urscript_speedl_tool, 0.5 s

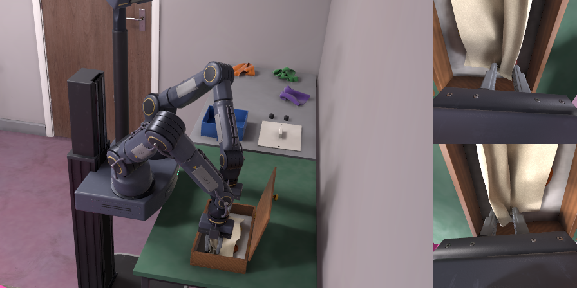R 62 1142 1350, -6 100 2, 98 6 -17, 28. L 100 1138 1567, -6 100 1, -98 -7 17, 28. Base. Camera 1968, 3 48 88, 100 -7 0

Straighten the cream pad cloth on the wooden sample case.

speedl(in_tool([0.019, -0.023, -0.135, -0.02, 0.00, 0.62]), a=5) # right
rq_move(190) # right
speedl(in_tool([-0.097, 0.028, -0.157, 0.00, 0.00, 0.00]), a=5) # left
rq_move(89) # left
set_base([0.000, 0.000, 0.000])
